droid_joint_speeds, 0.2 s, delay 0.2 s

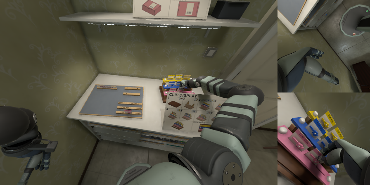R joints 130 75 18 74 22 4 -65, 492 -637 133, 6 -12 -99, 90 -41 11, 0, tips 13 33 104, 20 44 105, 6 44 105, -8 36 46. L joints 162 23 40 133 70 -51 -32, 265 248 337, -71 44 -55, -62 0 79, 81, tips 13 10 103, 18 -89 104, 3 -90 105, -11 -90 102. Torso joints 824. Base. Head -26 47. Camera 125 -37 717, 61 -29 -73, -43 -90 0

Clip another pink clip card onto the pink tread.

[-0.08, -0.06, 0.02, -0.01, 0.00, 0.05, 0.08, 1.00, 0.000, 0.000, 0.000, 0.000, 0.000, 0.000, 0.000, 0.000, 0.000, 0.000, 0.000, 0.000, 0.00, 0.00, 0.00, 0.00, 0.00, 0.00, 0.00, 0.00, 0.000, 0.000, 0.000, 0.000, 0.000, 0.000, 0.000, 0.000, 0.000, 0.000, 0.000, 0.000, 0.000, 0.000, 0.000, 0.00, 0.00, 0.00]
